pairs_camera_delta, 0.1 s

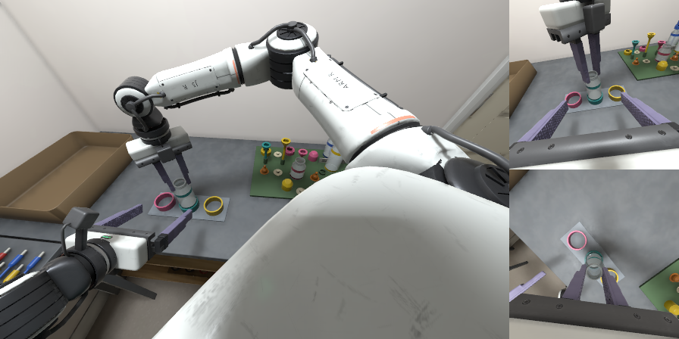R -228 40 514, 0 70 72, 81 -42 41, 37. L -240 113 443, 10 -18 98, 99 8 -8, 128. Base. Head -47 45. Camera 527, 0 -70 -71

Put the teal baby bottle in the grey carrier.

R: position x=+0 y=+9 z=+9 grip=-5 | base forward=+0 left=+0 turn_left=+0.0 | head pan=+0.1 tilt=+0.0
